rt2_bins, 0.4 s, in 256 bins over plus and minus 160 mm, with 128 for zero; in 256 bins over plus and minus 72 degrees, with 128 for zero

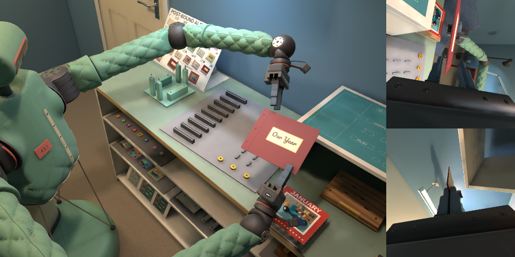R 985 -20 1019, 39 77 50, 29 42 -86, 2. L 925 178 1107, 1 -82 -57, -39 -53 75, 31. Base. Camera 822 -703 1758, -14 73 -67, 98 20 1

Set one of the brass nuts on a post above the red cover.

0 155 77 88 106 136 119 255 100 121 91 148 121 109 183 128 128 128
